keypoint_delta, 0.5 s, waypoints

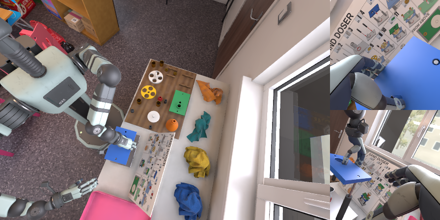R -305 852 -69, 42 74 52, 86 -52 4, 81, tips 13 -10 103, 18 89 104, 3 90 105, -11 90 102. L -142 884 103, -16 99 4, -95 -17 28, 62, tips 12 -5 104, 17 -80 107, 3 -79 105, -11 -79 102. Base. Camera 1829, 9 93 35, 100 -10 0

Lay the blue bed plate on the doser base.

R500500500500500500500500500 L500545501514502495486497503t498480498i499508501m500510499r500504500 B500500500
